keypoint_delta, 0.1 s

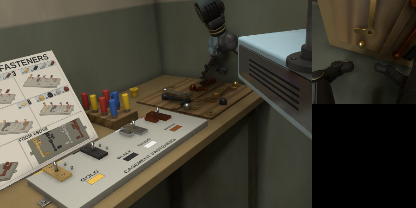R 277 336 1177, 35 92 21, -82 18 55, 47, tips 0 -36 158, 30 125 157, 0 34 161, -30 124 157. Base. Camera 401, -4 35 93, 99 11 0

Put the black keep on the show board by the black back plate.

R497511496504500497496502502t500499500i500500500m500500500r500500500 B500500500
